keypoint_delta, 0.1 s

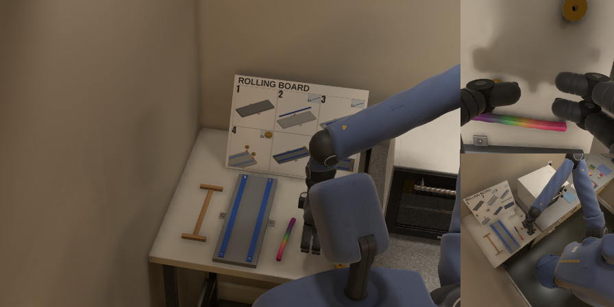R 231 1474 1423, 0 100 2, -23 1 -97, 32, tips 0 -28 159, 15 27 160, -15 26 160. Base. Camera 1527, 0 63 78, 100 0 0

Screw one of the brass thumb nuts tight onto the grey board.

R544505472485500504517500492t500499500i500500500m500500500 B500500500
